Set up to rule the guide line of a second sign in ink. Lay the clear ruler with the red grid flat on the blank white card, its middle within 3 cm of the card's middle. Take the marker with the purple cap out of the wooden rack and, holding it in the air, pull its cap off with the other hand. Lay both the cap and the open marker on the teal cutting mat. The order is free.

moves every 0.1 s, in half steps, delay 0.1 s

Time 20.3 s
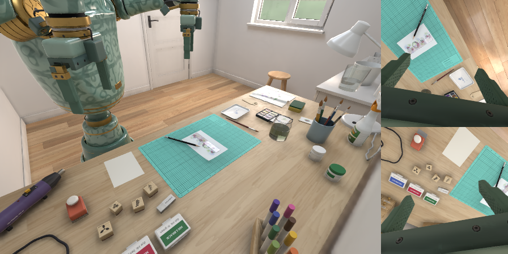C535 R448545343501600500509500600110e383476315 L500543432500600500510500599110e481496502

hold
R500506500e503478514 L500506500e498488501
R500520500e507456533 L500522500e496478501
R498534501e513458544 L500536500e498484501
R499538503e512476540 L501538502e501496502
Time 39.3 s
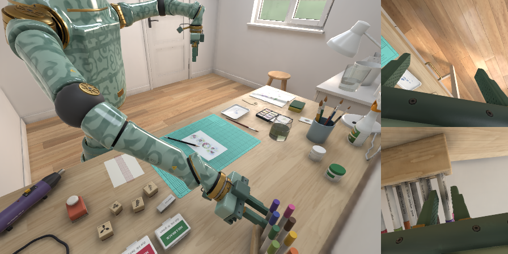C535 R552606305584540465538500592022e446545333 L508566511499600500510500599110e459507563

hold
hold
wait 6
R497468499 L500502481493502498496
R497438499 L499506460487506498490
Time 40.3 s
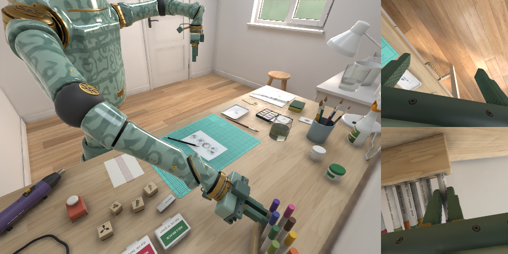C535 R552606305584540465538500592010e446545333 L508566511499600500510500599110e459507563

R492420501e484432459 L499508441480508498500
R480418509e474428456 L498510429476510498494
R452440532506496504500 L499512424473512497500
R430466554511492507500 L498512420471512495494
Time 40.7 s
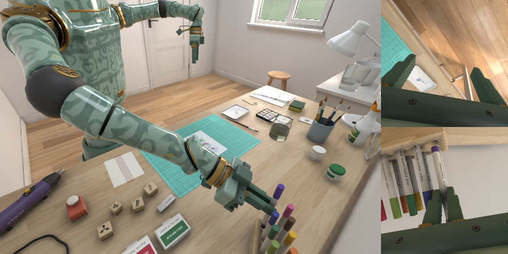C535 R550591306584540465538500592010e442532325 L508568499500599487516513598094e461510562

R433488574517486513500 L496510417471512495500
R447502586523482517500 L500510420471510495493
R455508594528480520500e478466486 L500512420471510497500
R455508594528480520500e484466491 L500512422471512497494
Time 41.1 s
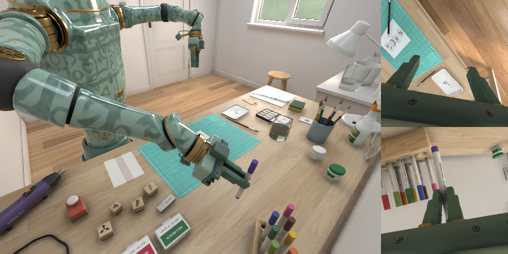C535 R537587321583551478530492595010e431524317 L507571481501594467525532591081e464515559

R453506595528480520500 L497508418471512495500
R451506596528478520500 L498508420471510495494
R451504596529478522500e490484495 L500510420471510497500
R451504596531480521500e492494496 L500510420471512497493
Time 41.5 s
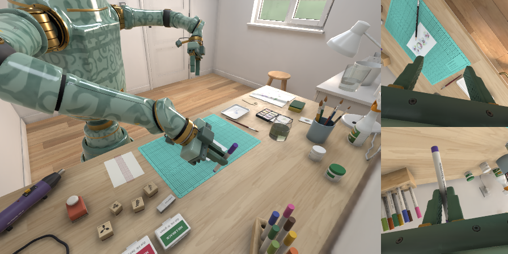C535 R527589341576564502518475595010e428518315 L507573464499586448533549581069e468522554

R451504597530480519500e495500498 L498510420471512495500
R451504596528478520500e500500500 L496508423471510495494
R449502598528478520500e505500502 L498508420471510497500
R450502598528478520500e510504505 L498508420471512497494
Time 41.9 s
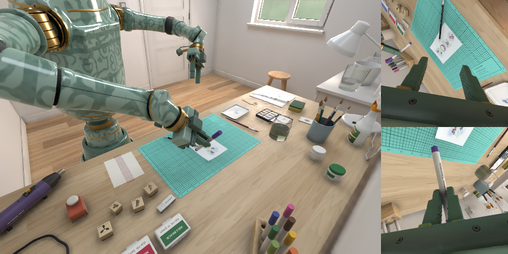C535 R516590361564572527509458590010e426518314 L507576447495573432540564566056e472531547

R448502599531478521500 L498510420471512495500
R449500596530478519500 L496508423471510495493
R449498596530480519500 L496508423471510497500
R447498597528480520500 L496508423471512497493
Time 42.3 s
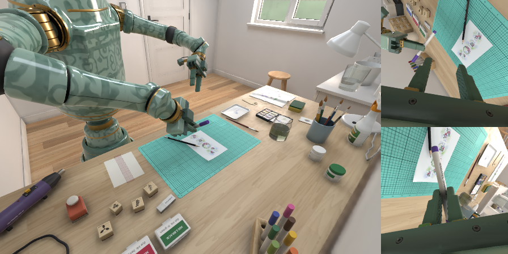C535 R506590381548572551503441581010e428518315 L506577430490558419546575547043e474542537

R447498597528478520500 L496508427473510497500
R451496589527480518500 L497506437476508498500
R459496571522484516500 L497504455482506498500
R473498550516490509500 L498502471489504498500
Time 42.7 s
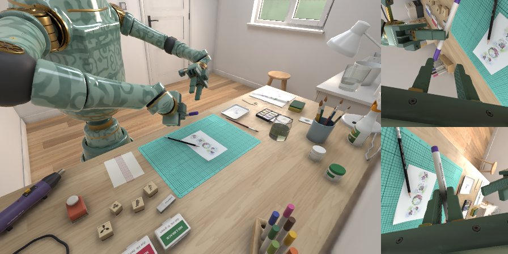C535 R495590401530565570502426568010e432524317 L506579415484541410550582528036e474554524

R486498526510494505500 L499500485493502498500
R495498510
L498500501
hold
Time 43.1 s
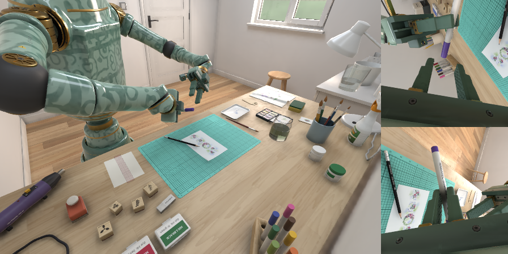C535 R492590408523560576502421562010e434528319 L506579411482536408552583522036e473557520

hold
R499500498
L495504491500500500492
L485514476
L479522463
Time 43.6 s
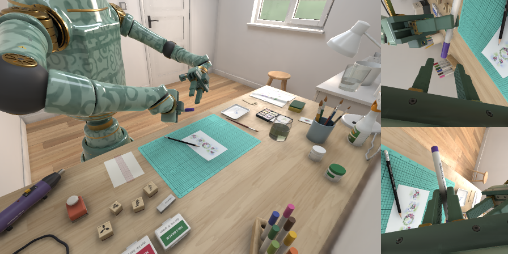C535 R492590407523560576502421562010e433528319 L505580410483536408552583522029e473557520

L481522462502498499500
L486518465e504500475
L491514469
L494508477
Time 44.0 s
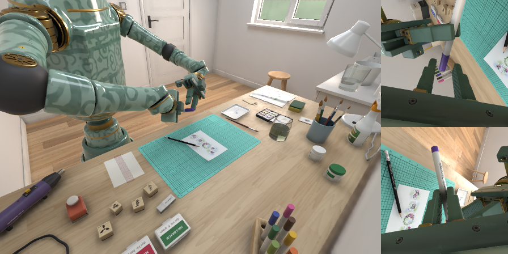C535 R492590407523560576502421562010e433528319 L501584402483536408551582523028e473559514

L498504488
hold
hold
L498498501500500500472
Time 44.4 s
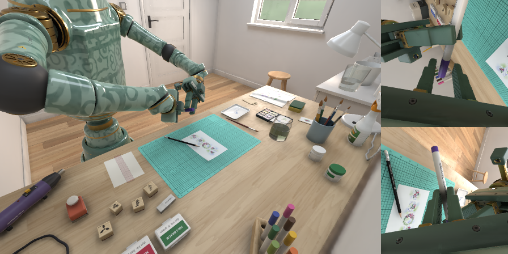C535 R492590407523560576502421562010e433528319 L501586399483536408552582523028e473559511

hold
hold
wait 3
L502498499
L509496495
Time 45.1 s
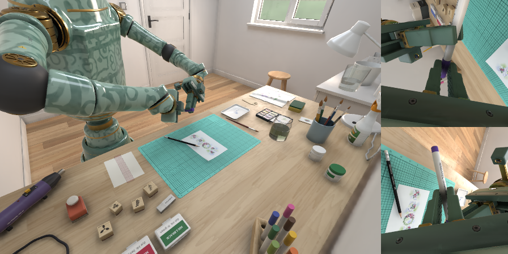C535 R492590407523560576502421562010e433528319 L501586399483536408551583523012e473559511

L518492490
L528486484
L538480481
L543480477
